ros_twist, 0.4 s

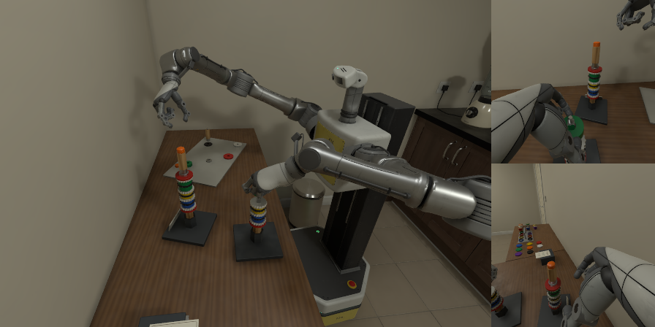R 724 3 382, -34 37 -87, 74 67 0, 34, tips 14 16 125, 16 86 127, 7 47 80, -11 44 71. L 500 244 237, 8 -49 -87, -99 -16 0, 25, tips 15 -22 122, 17 -77 123, 7 -49 68, -11 -46 60. Base. Camera 691 834 710, -21 -83 -52, -97 23 2

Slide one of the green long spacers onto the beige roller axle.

right_twist: {linear: {x: 0.000, y: 0.000, z: 0.000}, angular: {x: 0.00, y: 0.00, z: 0.00}}
right_gripper: {position: 0.034}
right_thumb: {thumb_x: 0.000, thumb_y: 0.000, thumb_z: 0.000}
right_index: {index_x: 0.000, index_y: 0.000, index_z: 0.000}
right_middle: {middle_x: 0.000, middle_y: 0.000, middle_z: 0.000}
right_ring: {ring_x: 0.000, ring_y: 0.000, ring_z: 0.000}
left_twist: {linear: {x: 0.000, y: 0.001, z: -0.074}, angular: {x: 0.00, y: 0.00, z: 0.00}}
left_gripper: {position: 0.010}
left_thumb: {thumb_x: 0.001, thumb_y: 0.005, thumb_z: 0.002}
left_index: {index_x: -0.001, index_y: -0.004, index_z: 0.002}
left_middle: {middle_x: 0.000, middle_y: 0.000, middle_z: 0.000}
left_ring: {ring_x: 0.000, ring_y: 0.000, ring_z: 0.000}
cmd_vel: {linear: {x: 0.000, y: 0.000}, angular: {z: 0.000}}
